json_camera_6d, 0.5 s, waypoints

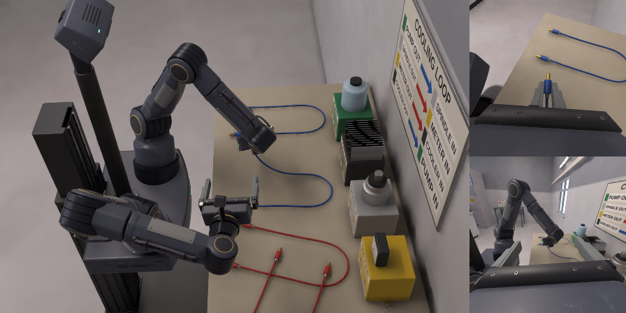R -8 66 1355, 11 -67 73, 98 -7 -20, 110. L 53 -52 1842, -12 0 99, 97 -23 12, 14. Base. Camera 1386, -6 -69 -72
{"right": {"position": [-0.008, 0.066, 1.355], "rotation": [-0.189, -0.738, -0.648, 0.976, -0.070, -0.205], "gripper": 0.110}, "left": {"position": [0.053, -0.052, 1.842], "rotation": [-0.229, -0.973, -0.024, 0.966, -0.230, 0.120], "gripper": 0.014}, "base": [0.000, 0.000, 0.000]}

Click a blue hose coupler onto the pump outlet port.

{"right": {"position": [-0.008, 0.065, 1.355], "rotation": [-0.190, -0.739, -0.647, 0.976, -0.071, -0.206], "gripper": 0.110}, "left": {"position": [0.096, -0.078, 1.853], "rotation": [0.191, -0.979, -0.075, 0.936, 0.205, -0.285], "gripper": 0.000}, "base": [0.000, 0.000, 0.000]}
